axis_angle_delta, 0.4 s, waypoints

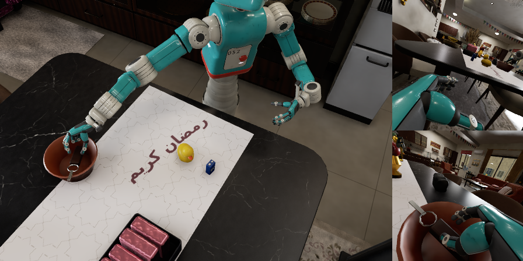R 314 -591 847, 56 -31 -77, -27 -95 17, 26, tips 14 14 82, 16 48 83, 3 51 84, -7 29 37, -14 28 33. L 288 77 757, -34 -91 -25, -93 36 -3, 63, tips 10 8 81, 14 -69 82, 3 -70 83, -8 -70 80, -19 -69 68. Camera 976 -465 1758, -56 20 -81, 31 95 2

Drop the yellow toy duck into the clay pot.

right position: -0.3 3.9 7.2; rotation: 0.69 0.04 0.73 6.9; gripper: 5.5; thumb: -0.4 -1.5 0.0; index: 0.0 1.4 0.0; middle: 0.1 1.2 -0.1; ring: 0.0 -0.1 0.3; little: 0.0 -0.1 0.3
left position: 0.0 0.0 0.0; rotation: 0.94 0.34 0.00 0.1
